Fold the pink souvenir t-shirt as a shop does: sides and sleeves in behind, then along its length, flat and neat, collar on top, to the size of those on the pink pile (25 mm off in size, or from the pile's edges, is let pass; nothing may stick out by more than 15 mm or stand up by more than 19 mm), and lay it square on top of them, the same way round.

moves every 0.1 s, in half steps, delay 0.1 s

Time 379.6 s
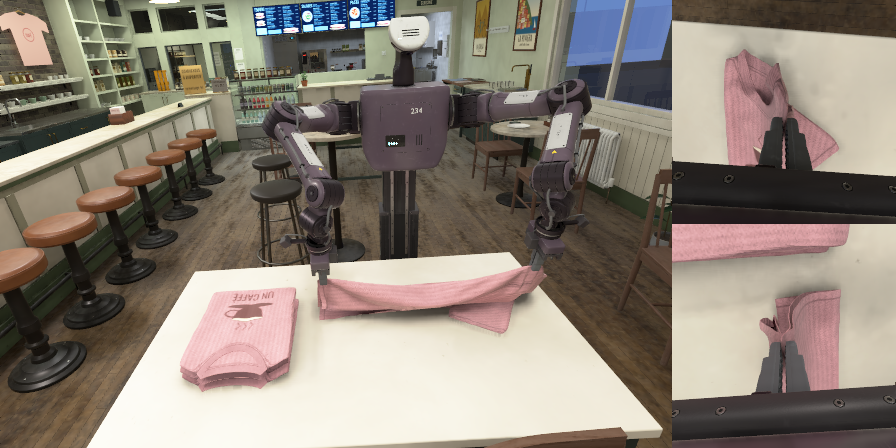C525 R483650477500597525499475597004e461544522 L631650480500597524501524403003e658543522

hold
hold
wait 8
R496506511506500500500 L498504512508500501500
R496512520515500501500 L498510520516500501500
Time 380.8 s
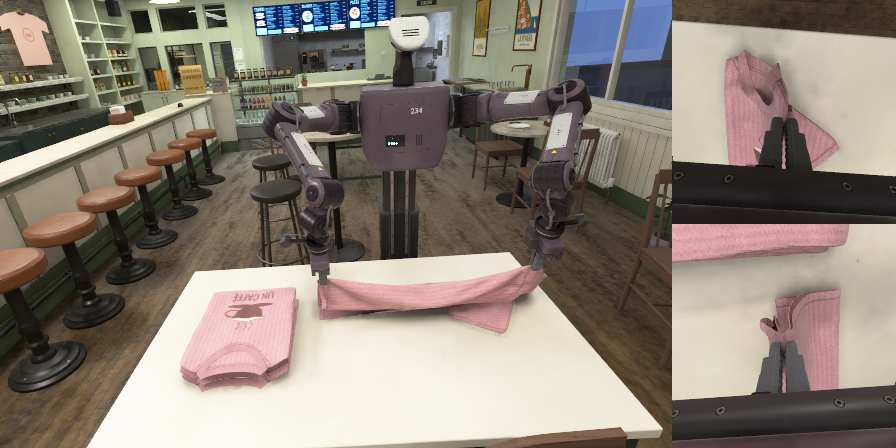C525 R483650477500597525499475597004e461544522 L631650480500597525501525403003e658543522

R497520522518500502500 L499518523519500500500
R501528517516500501500 L501528517517500499500
R501548492506500500500 L499550491506500500500
R501566460494500500500 L499566460494500500500
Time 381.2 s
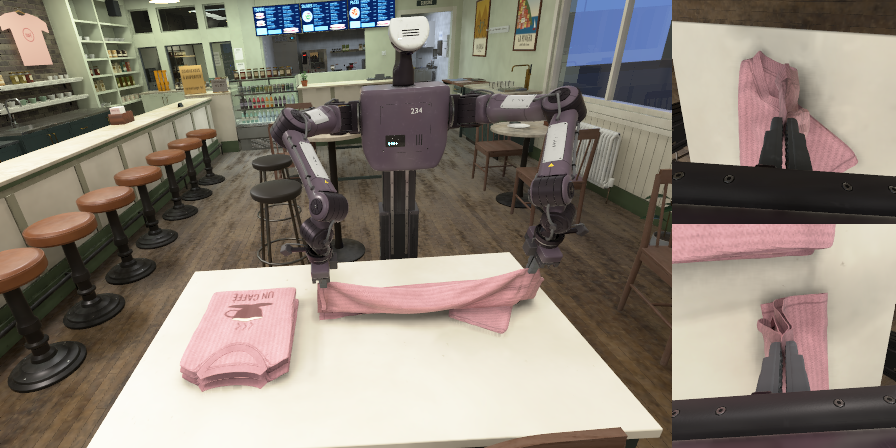C525 R482656480499593536499464593004e467549518 L631656483500593537501537407003e652547517

R500568437483500501500 L500566437484500499500e462562475
R500558424475500500500e539570492 L500558424475500500500e477562486
R500544429471500499500e520560498 L500544430471500499500e489548496
R497532444473500499500e507542504 L500530441471500499500e497536501
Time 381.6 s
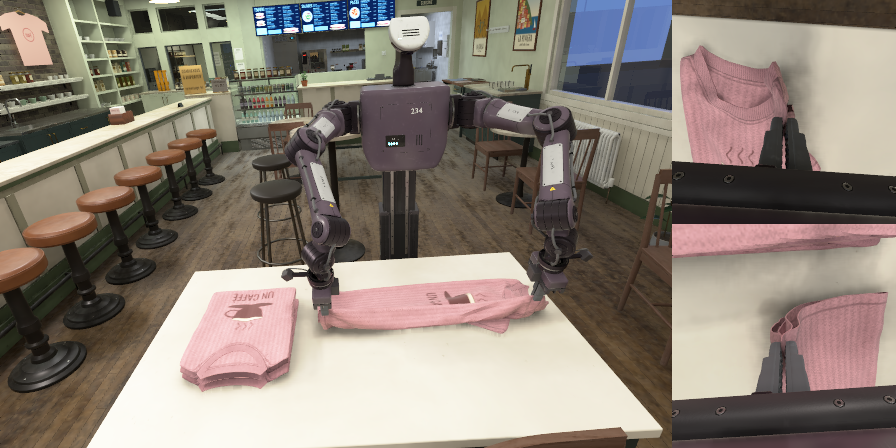C525 R482670465500597524499476597004e476562514 L631670468500597525501525403003e646559513

R497516459477500501500e501524504 L501516458477500501500
R497508476483500501500 L502508475483500501500
R499502489490500499500 L499502489
hold
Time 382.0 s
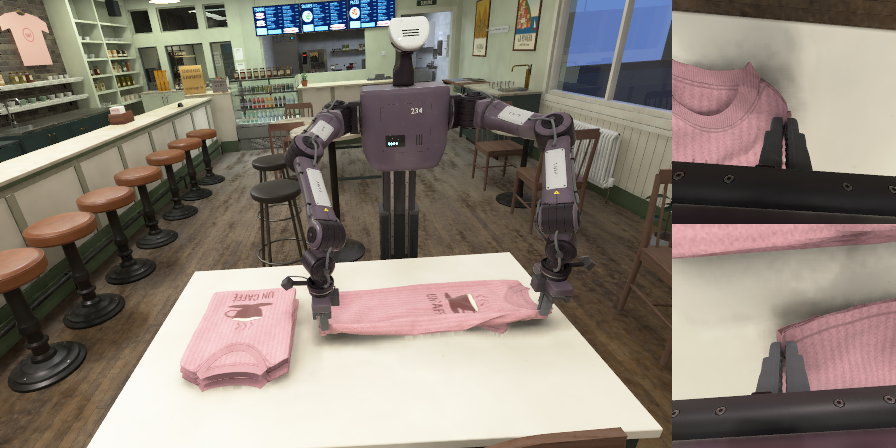C525 R482674457500600509499491600004e474567516 L631674460500600510501510400003e648563514

L497498501498500499500
hold
hold
hold
hold
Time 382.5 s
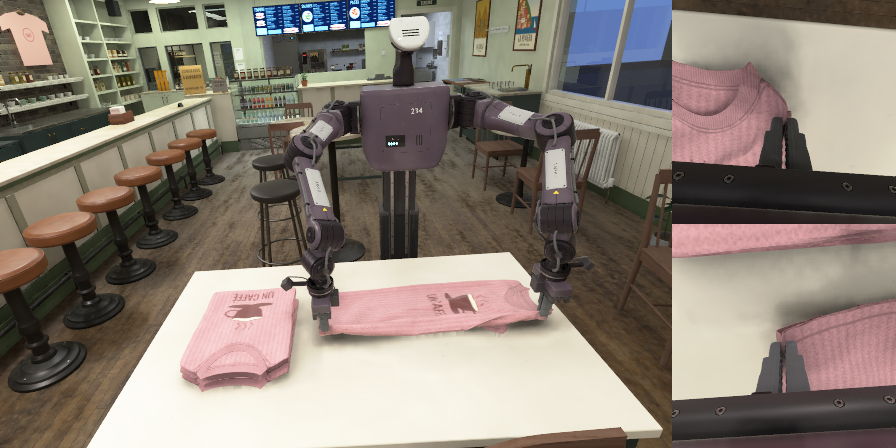C525 R482674456500600509499491600004e473567516 L631674460500600509501509400003e648563514

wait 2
R499498502497502501500 L503498497497500501500
R498498499496502501500 L503498491496500501500
R496498492492500499500 L504498487492500499500
R497500484489500501500 L502498482490500499500
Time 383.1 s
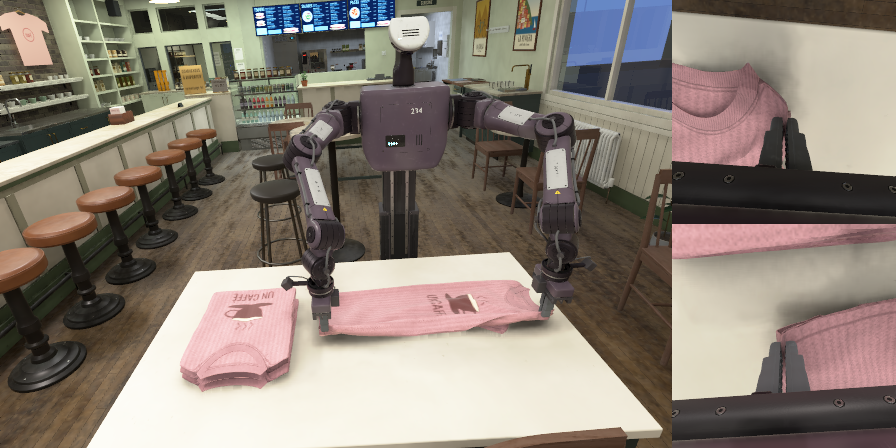C525 R482674456500600507500493600004e473566516 L632674458500600508501508400003e648563514

R497500482489500501500 L502498482490500499500
R497500482492500499500 L501500484491500501500
R498500487 L502502488494500500500
R500500494 L501500492
